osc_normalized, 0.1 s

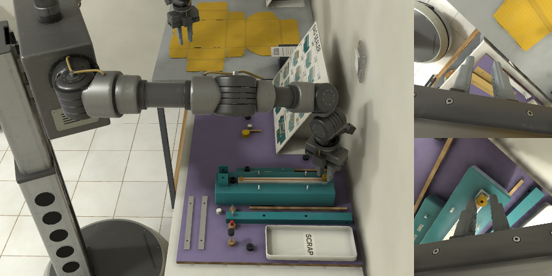R 682 -439 908, 10 6 -99, 46 -89 -1, 22. L 510 339 985, 0 0 -100, 99 11 0, 28. Base. Camera 60 -1338 1973, 22 73 -65, 94 -33 -6

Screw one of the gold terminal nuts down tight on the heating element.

[0.009, 0.009, 0.013, -0.002, 0.017, 0.000, 0.61, 0.000, 0.000, 0.000, 0.000, 0.000, 0.000, 0.48, 0.000, 0.000, 0.000]
